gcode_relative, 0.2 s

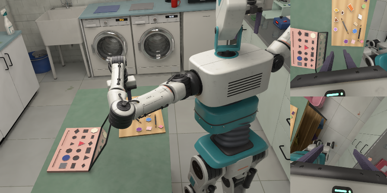R 314 -308 392, 0 0 -100, 0 -100 0, 128. L 240 441 196, 8 -2 -100, -13 -99 1, 40. Base. Camera -816 691 963, 79 -27 -55, -37 -92 -8

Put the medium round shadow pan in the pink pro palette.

T2 G91 G1 X8.0 Y-26.0 Z-39.7 A0.7 B1.4 C1.8 S39.8
